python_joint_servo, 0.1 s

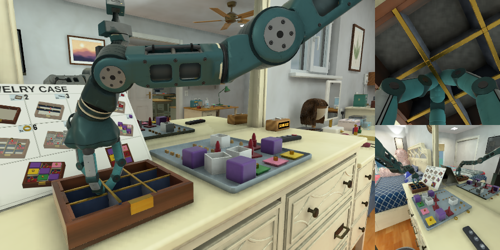R joints -60 48 40 -28 -55 -143, 425 485 50, 7 -7 -99, -86 -51 -3, 1, tips 0 -7 151, 11 6 153, -6 3 151. Torso joints 845. Base. Camera -12 586 238, 79 -59 -15, -60 -80 -2
arm.servo_j([-1.050, 0.833, 0.696, -0.495, -0.961, -2.499])
arm.gripper.move(0.001)
arm.move_thumb(0.000, -0.007, 0.151)
arm.move_index(0.011, 0.006, 0.153)
arm.move_middle(-0.006, 0.003, 0.151)
torso.move(0.845)
base.move(0.000, 0.000, 0.000)

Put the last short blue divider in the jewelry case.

arm.servo_j([-1.051, 0.838, 0.666, -0.503, -0.940, -2.483])
arm.gripper.move(0.006)
arm.move_thumb(0.000, 0.007, 0.143)
arm.move_index(-0.011, -0.007, 0.139)
arm.move_middle(0.012, -0.008, 0.139)
